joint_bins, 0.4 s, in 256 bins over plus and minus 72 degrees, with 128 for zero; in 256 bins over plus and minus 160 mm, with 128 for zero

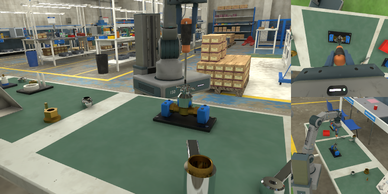R joints 35 14 3 88 0 79 20, 459 -254 307, -1 2 -100, 79 62 0, 31. Torso joints 535. Base. Camera 964 -731 325, -80 51 -32, 54 84 -4

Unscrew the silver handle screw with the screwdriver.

121 127 119 129 131 126 205 49 128 128 128 128
